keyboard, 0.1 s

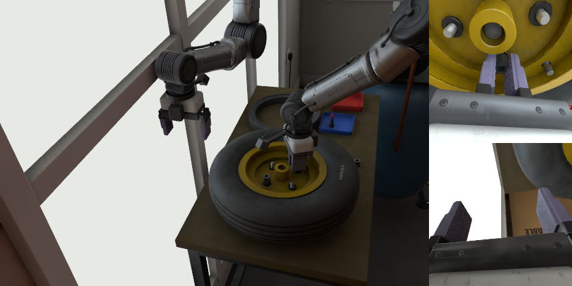R -127 585 870, 0 100 0, 94 0 -33, 94. L 154 725 874, 0 100 0, -12 0 99, 16. Camera 837, -6 59 81, 100 10 0

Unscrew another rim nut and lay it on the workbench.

L> q1 x16
